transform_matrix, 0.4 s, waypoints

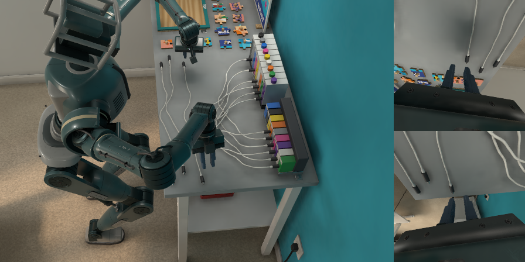R 419 -261 81, 6 -34 -94, 98 18 0, 21. L 405 262 81, 5 34 -94, -99 13 -1, 21. Base. Camera 260 -1014 1348, 9 57 -81, 99 -11 3
right matrix: -0.167 0.984 0.063 0.419 0.923 0.178 -0.341 -0.261 -0.346 0.002 -0.938 0.081; gripper: 0.021
left matrix: -0.120 -0.991 0.051 0.405 -0.933 0.131 0.336 0.262 -0.340 -0.008 -0.940 0.081; gripper: 0.021
base: 0.000 0.000 0.000

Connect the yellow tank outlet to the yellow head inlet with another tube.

right matrix: -0.013 1.000 0.007 0.400 0.936 0.015 -0.350 -0.272 -0.350 0.002 -0.937 0.062
left matrix: 0.035 -0.999 -0.008 0.385 -0.939 -0.036 0.343 0.276 -0.343 -0.004 -0.939 0.062
